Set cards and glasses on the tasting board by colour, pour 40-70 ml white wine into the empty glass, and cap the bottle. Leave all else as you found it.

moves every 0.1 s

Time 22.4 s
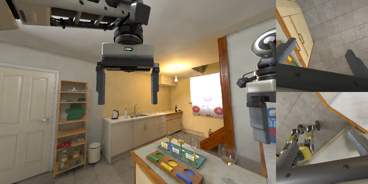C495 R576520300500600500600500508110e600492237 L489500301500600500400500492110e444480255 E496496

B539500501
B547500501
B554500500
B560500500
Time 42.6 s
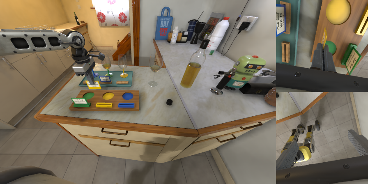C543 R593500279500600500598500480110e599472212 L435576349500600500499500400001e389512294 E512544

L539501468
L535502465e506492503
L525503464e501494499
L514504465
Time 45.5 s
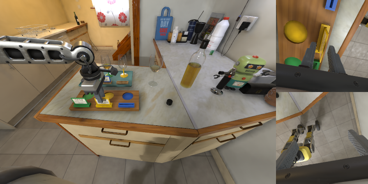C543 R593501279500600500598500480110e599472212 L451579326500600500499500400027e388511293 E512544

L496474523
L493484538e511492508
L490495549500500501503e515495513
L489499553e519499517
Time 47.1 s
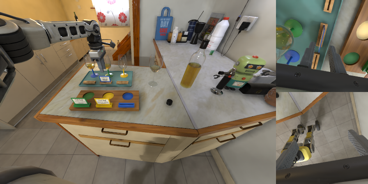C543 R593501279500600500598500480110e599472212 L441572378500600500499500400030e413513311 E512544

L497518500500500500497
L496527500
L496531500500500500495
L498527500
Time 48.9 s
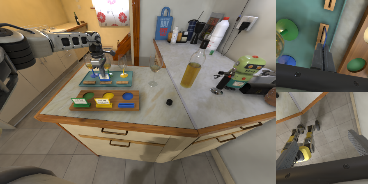C543 R593501279500600500598500480110e599472212 L439581376500600500499500400001e411516311 E512544

L506483468e476482484
L514494460
L527500461
L537501467
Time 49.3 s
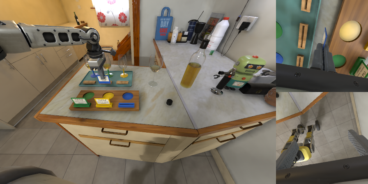C543 R593501279500600500598500480110e599472212 L443576363500600501499501400001e402511305 E512544

L542500470
L543500471
L543500471
L543500471e518491507
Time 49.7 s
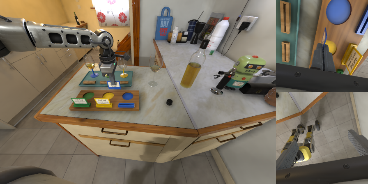C543 R593501279500600500598500480110e599472212 L464576349499600500499500400001e406508307 E512544

L540501468e518490506
L535502465
L524503463
L514504465
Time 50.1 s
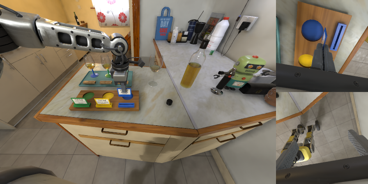C543 R593501279500600500598500480110e599472212 L478577334499600500499500400001e413505309 E512544

L506504473
L502502481
L500501491
L500501497
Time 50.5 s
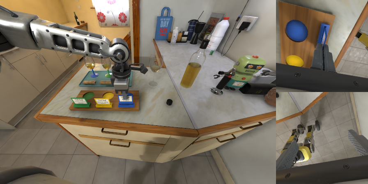C543 R593501279500600500598500480110e599472212 L480578325500600500499500400001e412505308 E512544

hold
hold
hold
L500502500
L500505500
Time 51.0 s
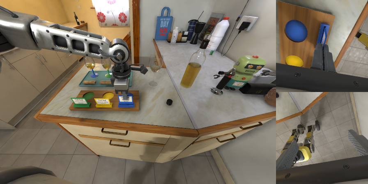C543 R593501279500600500598500480110e599472212 L480579325500600500499500400001e412505308 E512544

L500506500
L500506500
L500506500
L500506500
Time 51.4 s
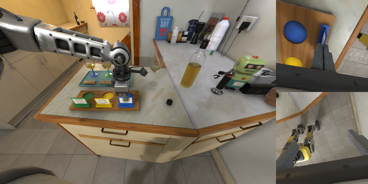C543 R593501279500600500598500480110e599472212 L480581325500600500499500400001e413506309 E512544

L500506500
L500505500
hold
hold
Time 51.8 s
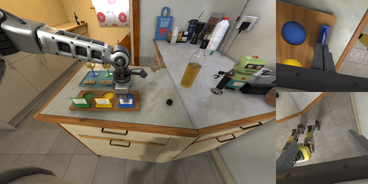C543 R593501279500600500598500480110e599472212 L480583325500600500499500400001e413507309 E512544

L500500500500500500526
hold
hold
hold
hold
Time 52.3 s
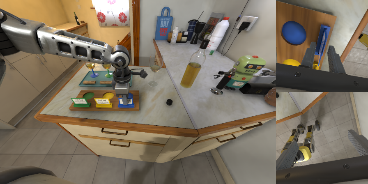C543 R593501279500600500598500480110e599472212 L480583325500600500499500400027e413507309 E512544

L500494500
L500486500500500500503
L500477503501498499500e496488494
L499472507502495498506e494486492
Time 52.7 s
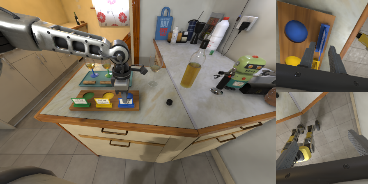C543 R593501279500600500598500480110e599472212 L480578325500600501500501400030e412504308 E512544

L498475513504491496500e491490492
L497486519505487494505e490497494
L497494522506485494500e490500495
L497497523506485494505e491501496
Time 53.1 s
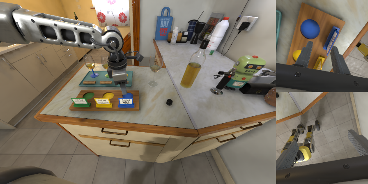C543 R593501279500600500598500480110e599472212 L479570333507599508518507402041e408502305 E512544

L497496523506485493500
L496496523507484493505
L496496523507484494500
L497495523507484494505
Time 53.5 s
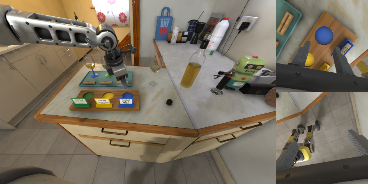C543 R593501279500600500598500480110e599472212 L477569343513597520541513410051e405503304 E512544

L497495523507484493500
L496496522506485493505
L495496523506485493500
L495495523507484494506
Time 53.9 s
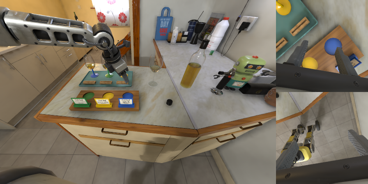C543 R593501279500600500598500480110e599472212 L476567351517594531560515421061e403504303 E512544

L496495522507484494500e501497499
L496495522507485494505
L496495523507485493500
L495495523506484493505
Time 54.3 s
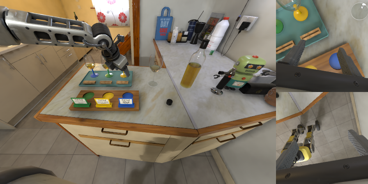C543 R593501279500600500598500480110e599472212 L474564362516587546580516442072e403503303 E512544

L495495523506484494500
L495495523507485494505
L495495522507485493500
L494495522507484493505
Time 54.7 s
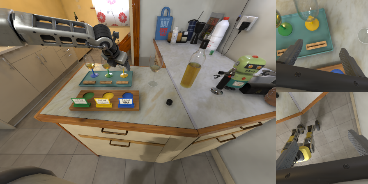C543 R593501279500600500598500480110e599472212 L471562372512581557593511464082e404504304 E512544

L495495522507484494500
L495495522506485494504
L495495521506486494500e508499504
L494495519506487494500
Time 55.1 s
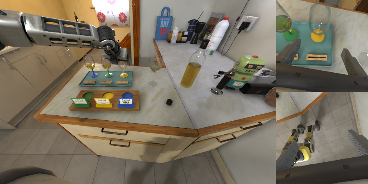C543 R593501279500600500598500480110e599472212 L469560382506574566599504487091e407505306 E512544

L496496514505489496500
L497498510503492497500
L499498506
L499499502501499500503
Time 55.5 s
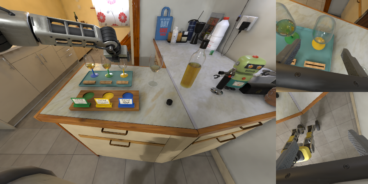C543 R593501279500600500598500480110e599472212 L468559386501571571600500499091e409505307 E512544

L500500500
L500501500500500500500
hold
hold
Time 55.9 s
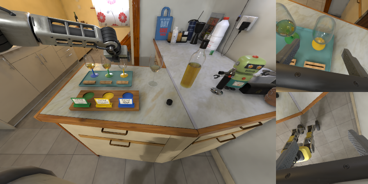C543 R593500279500600500598500480110e599472212 L468559387501571571600500499094e410505307 E512544

hold
L500504504
L500509509
L500515514
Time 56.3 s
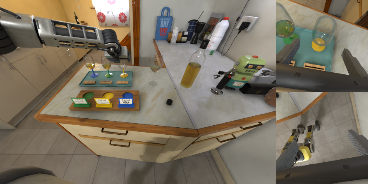C543 R593500279500600500598500480110e599472212 L468562389501571571600500499094e410506308 E512544

L500518518
L501522522
L501524524
L501522522
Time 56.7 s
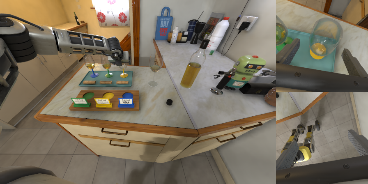C543 R593500279500600500598500480110e599472212 L468570398501571571600500499094e416512312 E512544

L500518518
L500513513
L500509509
L500504505
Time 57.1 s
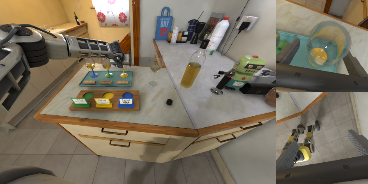C543 R593500279500600500598500480110e599472212 L468576404501571571600500499094e420517314 E512544

hold
hold
L500500500500500500467
hold
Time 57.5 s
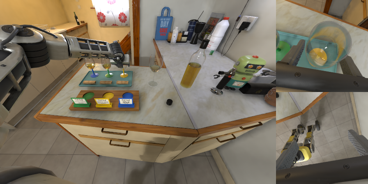C543 R593500279500600500598500480110e599472212 L468577404501571571600500499064e421517314 E512544

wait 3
L500500500500500500495
hold
hold
L500493500e501493499
L500485498
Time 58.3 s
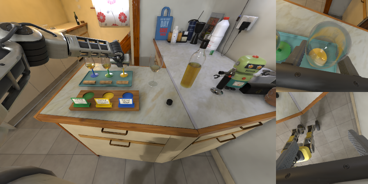C543 R593500279500600500598500480110e599472212 L468575404501571571600500499064e421516314 E512544

L501480489
L500481479
L499487466
L497494458
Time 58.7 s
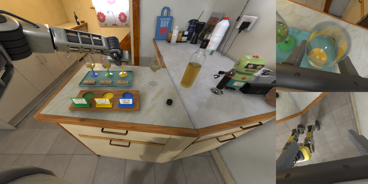C543 R593500279500600500598500480110e599472212 L468568393501570571600500499064e415511311 E512544

L487499459
L475501464e466495481
L465502472e464498478
L462502476
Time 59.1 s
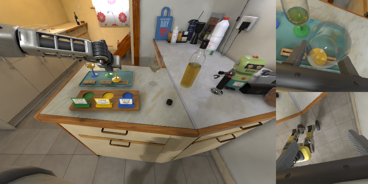C543 R593501279500600500598500480110e599472212 L457569379501570571600500499064e400509303 E512544

L473502469
L488502458
L497501453e482502483
L500501454e485501485
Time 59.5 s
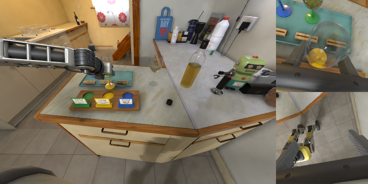C543 R593501279500600500598500480110e599472212 L451569361501570571600500499064e388511294 E512544

L500503459
L500504466
L500505476e492510494
L500504484e496510497
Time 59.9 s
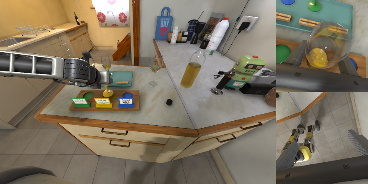C543 R593501279500600500598500480110e599472212 L451571348501571571600500499064e384514290 E512544

L500503492
hold
L500500500
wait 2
L500502500
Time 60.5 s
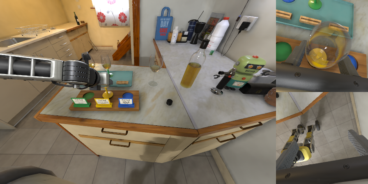C543 R593501279500600500598500480110e599472212 L451571347501571571600500499064e383515289 E512544

L500505500
L500506500
L500506500
L500506500
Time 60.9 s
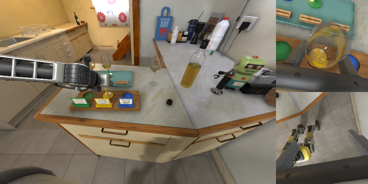C543 R593501279500600500598500480110e599472212 L451574347501571571600500499064e384516290 E512544

L500505500
hold
hold
L500501500500500500529
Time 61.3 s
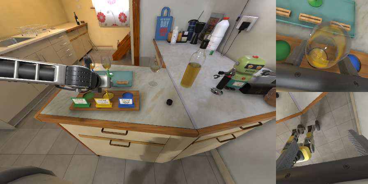C543 R593501279500600500598500480110e599472212 L451575347501570571600500499064e384517290 E512544

hold
hold
hold
L500499500
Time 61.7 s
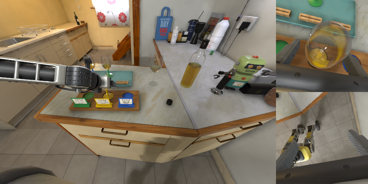C543 R593501279500600500598500480110e599472212 L451575347501570571600500499093e384517290 E512544

L500494499
L500486499
L500476498
L500466498
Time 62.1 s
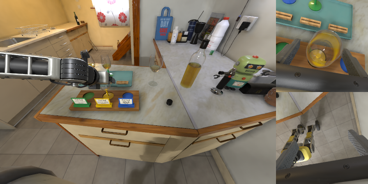C543 R593501279500600500598500480110e599472212 L451567346501570571600500499093e383515289 E512544

L499458498e498485491
L498454500e499483491
L495465514
L490485533
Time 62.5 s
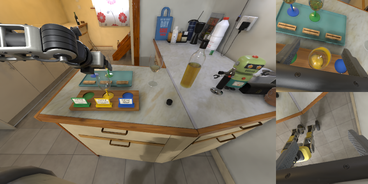C543 R593500279500600500598500480110e599472212 L450552348501570571600500499093e382510285 E512544

L487501545
L486510547
L486512547500500500500e508501511
L487512547e511499513
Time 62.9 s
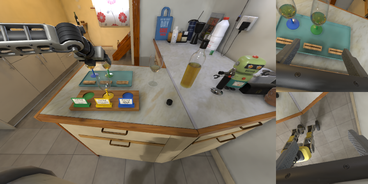C543 R593501279500600500598500480110e599472212 L444555370501571570600500499093e384511289 E512544

L487511544
L488511538
L491508529
L494506520
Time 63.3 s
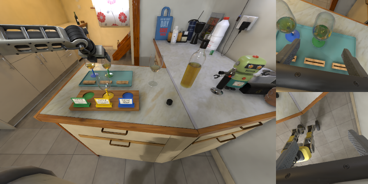C543 R593500279500600500598500480110e599472212 L439558385501571570600500499093e389511294 E512544

L497503512
hold
hold
hold
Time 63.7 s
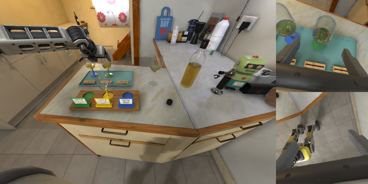C543 R593500279500600500598500480110e599472212 L439559387501571571600500499093e390511295 E512544

L500505504
L500510509
L501515514
L501519518
